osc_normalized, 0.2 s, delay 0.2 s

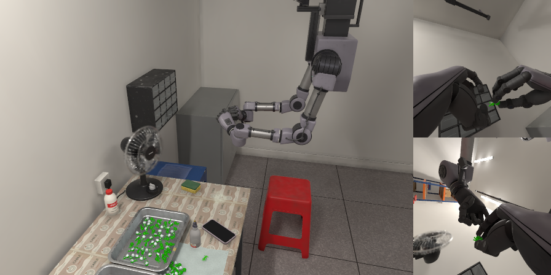R 548 -3 1072, 85 53 -3, -35 61 71, 7, tips 15 34 125, 21 57 126, 5 55 125, -12 42 58, -28 39 52. L 554 37 1083, 55 -77 -33, -31 17 -93, 14, tips 15 -26 108, 23 -67 110, 5 -44 74, -11 -40 66, -27 -38 59. Base. Camera 243 1701 1797, 21 -87 -45, -97 -23 -2

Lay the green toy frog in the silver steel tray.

[0.000, 0.000, 0.000, 0.000, 0.000, 0.000, 1.00, 0.000, 0.000, 0.000, 0.000, 0.000, 0.000, 0.000, 0.000, 0.000, 0.000, 0.000, 0.000, 0.000, 0.000, 0.000, 0.000, 0.000, 0.000, 0.000, 0.000, 0.000, 0.71, 0.000, 0.000, 0.000, 0.000, 0.000, 0.000, 0.000, 0.000, 0.000, 0.000, 0.000, 0.000, 0.000, 0.000, 0.000, 0.032, 0.023, 0.012]
